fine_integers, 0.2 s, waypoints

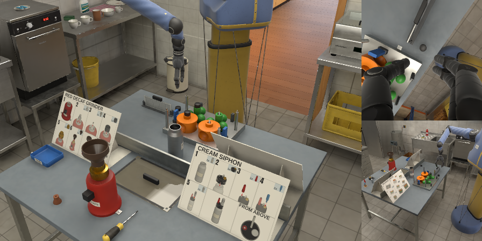R 414 -501 204, -1 -1 -100, -94 33 0, 57, tips 0 -41 176, 15 39 178, -15 39 178. Base. Camera 2362 -853 1192, -83 15 -54, 19 98 -1
41379,-50125,20388,18112,-25568,46,5748,0,-4085,17624,1517,3920,17797,-1517,3907,17757,0,0,0

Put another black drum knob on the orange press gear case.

40426,-50548,17742,20997,-23265,42,5822,0,-4191,17612,1517,3944,17798,-1517,3916,17750,-3,1,-1
